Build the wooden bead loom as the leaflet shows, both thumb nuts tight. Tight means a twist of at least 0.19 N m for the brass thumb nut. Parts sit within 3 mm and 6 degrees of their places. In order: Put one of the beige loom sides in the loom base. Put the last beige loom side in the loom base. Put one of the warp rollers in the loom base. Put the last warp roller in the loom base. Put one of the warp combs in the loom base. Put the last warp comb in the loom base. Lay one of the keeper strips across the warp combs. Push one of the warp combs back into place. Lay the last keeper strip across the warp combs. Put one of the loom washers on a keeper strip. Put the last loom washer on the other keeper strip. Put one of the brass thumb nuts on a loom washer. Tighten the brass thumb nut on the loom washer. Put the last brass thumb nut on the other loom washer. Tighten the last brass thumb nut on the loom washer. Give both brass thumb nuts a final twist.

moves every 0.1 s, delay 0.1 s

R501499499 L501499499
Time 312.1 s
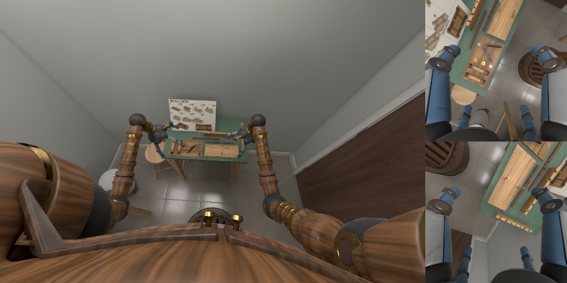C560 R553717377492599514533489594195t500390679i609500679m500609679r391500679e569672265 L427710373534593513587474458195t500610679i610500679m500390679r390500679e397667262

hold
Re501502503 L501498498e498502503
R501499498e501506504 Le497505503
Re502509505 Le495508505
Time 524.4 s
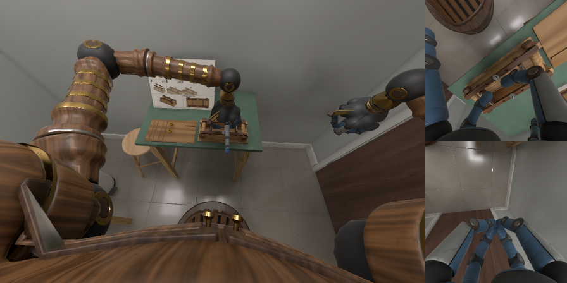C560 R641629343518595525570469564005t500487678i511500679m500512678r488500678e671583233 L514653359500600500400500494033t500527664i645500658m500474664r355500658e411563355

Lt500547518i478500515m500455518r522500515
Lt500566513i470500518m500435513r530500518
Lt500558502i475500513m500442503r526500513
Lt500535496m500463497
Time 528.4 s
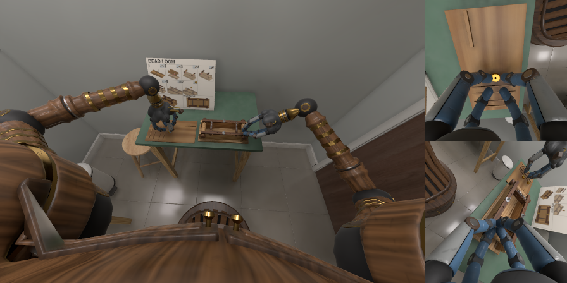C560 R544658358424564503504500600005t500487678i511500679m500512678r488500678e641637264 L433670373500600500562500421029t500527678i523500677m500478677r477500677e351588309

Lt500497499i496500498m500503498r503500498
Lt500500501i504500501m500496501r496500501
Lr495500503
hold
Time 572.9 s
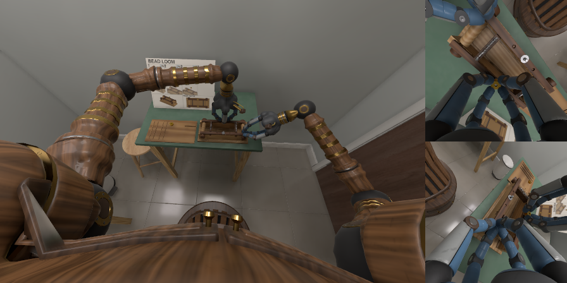C560 R544660358424564503505500600007t500486678i511499678m502513679r493501673e640638263 L515659380500600500480500402018t500519678i519499678m499481678r481500678e414583354

L499500499500546500500
L499499499500546500500e501494501
L499499499500545500500
L500499499500545500500i479502488m502523487e501494501
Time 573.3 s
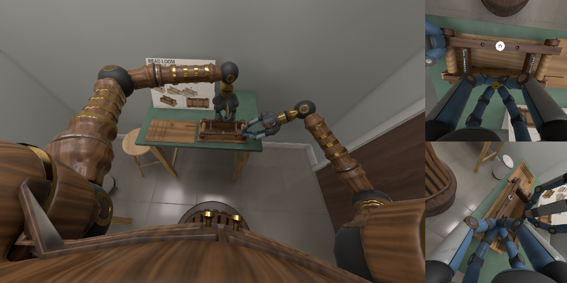C560 R544660358424564503504500600007t500486678i511499678m502513679r493501673e640638263 L515659380500600500421500439018t500519678i519499678m499481678r481500678e414580354

L500499499500546500500
L499500499500546500500e501494501
L499500499500543500500
L499499499500539500500
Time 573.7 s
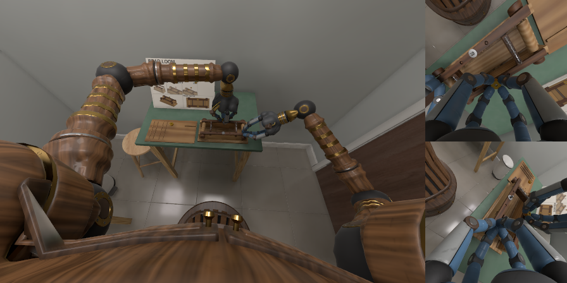C560 R544660358424564503504500600007t500486678i511499678m502513679r493501673e640638263 L515659381500600500400500504018t500519678i519500678m500481679r481500678e414577355

L499499499499536500500e502496501
L499500499500535500500
L499499499500535499500
L499499499500534499500e500498500
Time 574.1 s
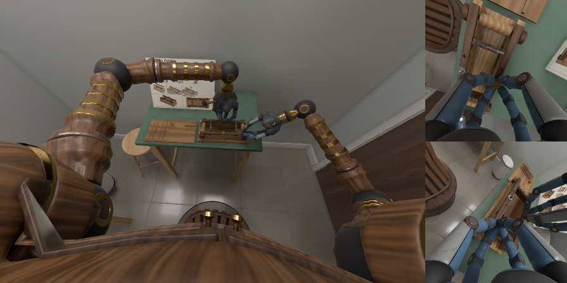C560 R544660358424564503505500600007t500486678i511499678m502513679r493501673e640638263 L515659381500600500418500557018t500519678i519500678m500481678r481500678e414576355

L499500499500534500500
L499500499500535500500e503496501
L499499499500535500500
L499499499501535500500
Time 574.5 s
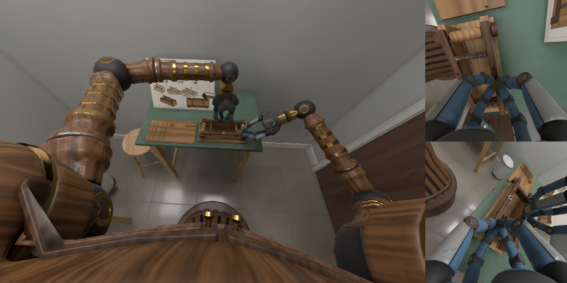C560 R544661358424564503504500600007t500486678i511499678m502513679r493501673e640638263 L515659381500600500458500591018t500519678i519499678m499481679r481501678e415574355

L499500499500535500500e500499500
L499500499500535500500r522497487
L499500499500535499500e502496501
L499500499500535499500i479505488m506522487r522495487
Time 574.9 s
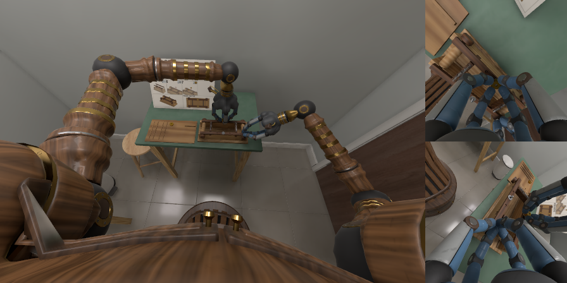C560 R544661358424564503504500600007t500486678i511499678m502513679r493501673e640639263 L515659381500600500511500599018t500519678i519497678m496481678r482503678e415573355

L499499499500535500500i479507488m508522487r521493487
L499500499500535500500
L498501499500536500500i480509488m509521487r519493488e501499500
L498504500500535500500t500493496i484502491m502515491r514499492
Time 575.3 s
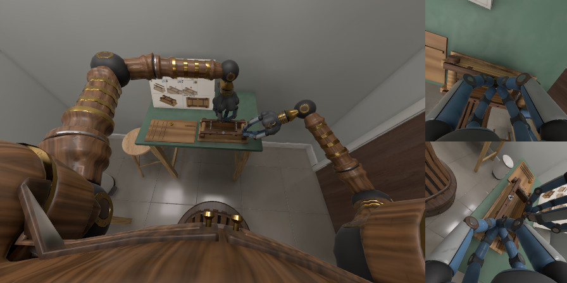C560 R544660358424564504504500600007t500486678i511499678m502513679r493501673e640638263 L515657381500600500560500580007t500513675i516498677m498486676r486501675e415571356

R499503500 L499504500500532500500t500492495i483502490m502516490r515499491
L499505500500526500500i482503489m503517489r516498490e501502500
L499505500500518500500e503499501
hold
